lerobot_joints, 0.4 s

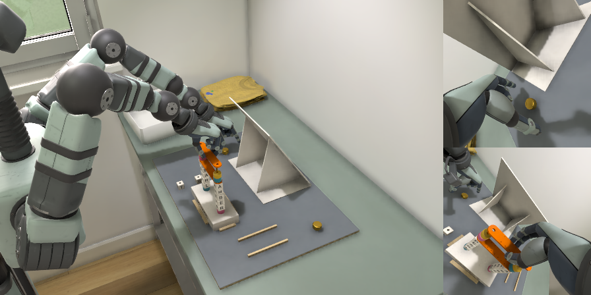R joints 155 -3 47 110 40 -13 18, 477 1 965, 0 0 -100, 100 0 0, 18, tips 12 24 104, 20 54 105, 5 55 105, -8 35 48. L joints 129 8 -2 92 -9 -2 -19, 611 223 813, 0 0 -100, -97 24 0, 60, tips 12 10 103, 13 -89 104, 5 -37 63, -8 -33 55. Torso joints 613. Base. Camera 187 -862 1629, 29 76 -58, 91 -40 -7
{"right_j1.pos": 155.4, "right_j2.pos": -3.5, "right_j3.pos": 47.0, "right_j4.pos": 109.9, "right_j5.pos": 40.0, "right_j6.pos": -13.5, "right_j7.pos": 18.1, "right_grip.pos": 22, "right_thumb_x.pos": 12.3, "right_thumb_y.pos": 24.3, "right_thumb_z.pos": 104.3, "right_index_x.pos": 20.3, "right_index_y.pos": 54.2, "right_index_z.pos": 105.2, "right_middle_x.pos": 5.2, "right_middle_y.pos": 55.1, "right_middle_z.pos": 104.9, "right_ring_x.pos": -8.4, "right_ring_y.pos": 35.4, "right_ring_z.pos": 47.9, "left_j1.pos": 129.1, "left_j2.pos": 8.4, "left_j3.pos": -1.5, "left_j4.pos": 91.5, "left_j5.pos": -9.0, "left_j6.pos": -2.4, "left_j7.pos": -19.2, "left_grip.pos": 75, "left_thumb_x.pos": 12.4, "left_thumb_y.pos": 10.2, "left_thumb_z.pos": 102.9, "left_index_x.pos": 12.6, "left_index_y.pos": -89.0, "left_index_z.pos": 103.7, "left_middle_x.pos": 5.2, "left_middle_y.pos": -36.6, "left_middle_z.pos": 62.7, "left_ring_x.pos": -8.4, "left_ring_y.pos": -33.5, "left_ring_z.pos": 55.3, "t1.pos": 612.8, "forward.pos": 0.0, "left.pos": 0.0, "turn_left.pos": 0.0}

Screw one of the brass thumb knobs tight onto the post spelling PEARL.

{"right_j1.pos": 155.2, "right_j2.pos": -3.8, "right_j3.pos": 47.2, "right_j4.pos": 111.3, "right_j5.pos": 40.5, "right_j6.pos": -11.3, "right_j7.pos": 20.8, "right_grip.pos": 2, "right_thumb_x.pos": 13.2, "right_thumb_y.pos": 36.0, "right_thumb_z.pos": 101.4, "right_index_x.pos": 19.2, "right_index_y.pos": 49.3, "right_index_z.pos": 104.3, "right_middle_x.pos": 5.2, "right_middle_y.pos": 51.0, "right_middle_z.pos": 103.8, "right_ring_x.pos": -8.3, "right_ring_y.pos": 36.0, "right_ring_z.pos": 47.7, "left_j1.pos": 127.5, "left_j2.pos": 8.3, "left_j3.pos": -1.4, "left_j4.pos": 91.4, "left_j5.pos": -8.8, "left_j6.pos": -0.4, "left_j7.pos": -19.1, "left_grip.pos": 48, "left_thumb_x.pos": 12.3, "left_thumb_y.pos": -5.8, "left_thumb_z.pos": 104.8, "left_index_x.pos": 12.6, "left_index_y.pos": -73.6, "left_index_z.pos": 105.8, "left_middle_x.pos": 5.3, "left_middle_y.pos": -36.6, "left_middle_z.pos": 63.1, "left_ring_x.pos": -8.4, "left_ring_y.pos": -33.4, "left_ring_z.pos": 54.9, "t1.pos": 612.8, "forward.pos": 0.0, "left.pos": -0.1, "turn_left.pos": 0.0}
